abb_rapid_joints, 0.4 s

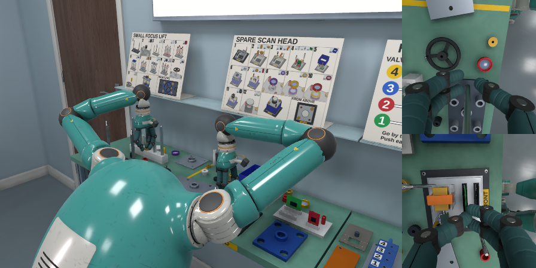R joints 147 62 -81 126 -58 93 95, 355 -98 115, -5 -13 -99, -100 1 5, 0, tips 0 -4 145, 12 5 147, -12 4 146. L joints 120 112 -56 123 -60 106 -136, 373 355 156, 0 -1 -100, -100 2 0, 14, tips 0 16 146, 12 -15 147, -12 -15 147. Torso joints 278. Base. Camera -410 -596 651, 73 59 -34, 63 -77 0
T_ROB_R: MoveAbsJ [146.8,62.1,-80.7,125.6,-58.3,93.4,94.6], vmax, fine, tool0;
T_ROB_R: g_MoveTo 0.0;
T_ROB_R: Set_thumb [0.0,-4.2,144.7];
T_ROB_R: Set_index [11.5,4.8,146.6];
T_ROB_R: Set_middle [-11.5,4.2,146.3];
T_ROB_L: MoveAbsJ [120.3,112.4,-56.2,122.8,-60.0,105.6,-135.6], vmax, fine, tool0;
T_ROB_L: g_MoveTo 13.6;
T_ROB_L: Set_thumb [0.0,15.8,145.7];
T_ROB_L: Set_index [11.5,-15.0,146.8];
T_ROB_L: Set_middle [-11.5,-14.9,146.9];
Set_torso [277.6];
Set_base [0.0,0.0,0.0];

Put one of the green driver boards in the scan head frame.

T_ROB_R: MoveAbsJ [145.4,72.6,-77.3,133.6,-59.1,89.0,93.6], vmax, fine, tool0;
T_ROB_R: g_MoveTo 11.5;
T_ROB_R: Set_thumb [0.0,-14.4,145.7];
T_ROB_R: Set_index [11.5,14.1,146.6];
T_ROB_R: Set_middle [-11.5,13.7,146.2];
T_ROB_L: MoveAbsJ [120.3,112.3,-56.2,122.8,-60.0,105.6,-135.5], vmax, fine, tool0;
T_ROB_L: g_MoveTo 13.5;
T_ROB_L: Set_thumb [0.0,15.9,145.7];
T_ROB_L: Set_index [11.5,-15.1,146.7];
T_ROB_L: Set_middle [-11.5,-14.5,146.9];
Set_base [-0.1,0.1,0.0];
